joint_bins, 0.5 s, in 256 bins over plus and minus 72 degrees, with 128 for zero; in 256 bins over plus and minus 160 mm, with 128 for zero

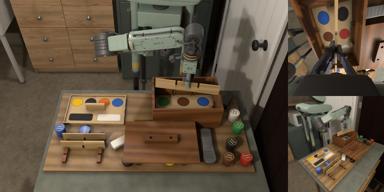R joints 41 115 -57 120 129 -102 2, 506 161 186, 0 0 -100, 100 -2 0, 5. Torso joints 566. Base. Camera 1466 131 1097, -68 -11 -72, -15 99 -1

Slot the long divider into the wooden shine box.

125 121 123 129 125 127 119 1 128 128 128 128
